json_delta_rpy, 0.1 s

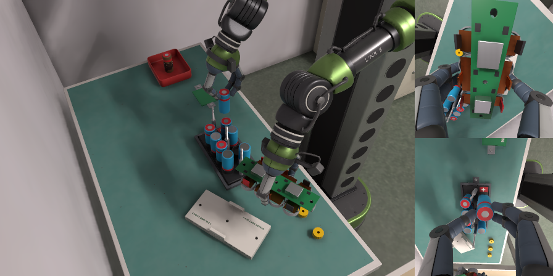R 315 -41 877, 0 -1 -100, -99 -13 0, 24, tips 0 -20 144, 12 21 146, -12 21 146. L 343 268 860, 0 0 -100, 89 46 0, 74, tips 0 45 145, 12 -46 147, -12 -46 147. Base. Camera 635 618 1557, -24 -60 -76, -90 43 -6

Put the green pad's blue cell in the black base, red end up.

{"right": {"position": {"x": 1.8, "y": 16.7, "z": -1.2}, "rotation": {"roll": 0.1, "pitch": 0.1, "yaw": 1.4}, "grip": 0.07}, "left": {"grip": 0.47}}
